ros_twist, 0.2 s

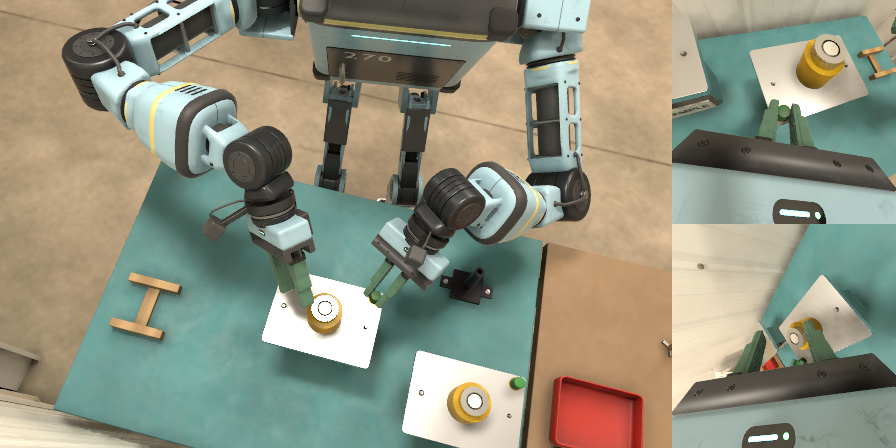R 608 -128 251, 65 30 -70, -48 -56 -68, 54. L 575 1 162, 55 -44 -71, -62 -79 0, 16. Base. Camera 831 -74 1036, -39 -1 -92, -10 99 4

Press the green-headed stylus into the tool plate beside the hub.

right_twist: {linear: {x: 0.000, y: 0.000, z: 0.000}, angular: {x: 0.00, y: 0.00, z: 0.00}}
right_gripper: {position: 0.054}
left_twist: {linear: {x: 0.000, y: 0.000, z: -0.016}, angular: {x: 0.00, y: 0.00, z: 0.00}}
left_gripper: {position: 0.000}
cmd_vel: {linear: {x: 0.000, y: 0.000}, angular: {z: 0.00}}
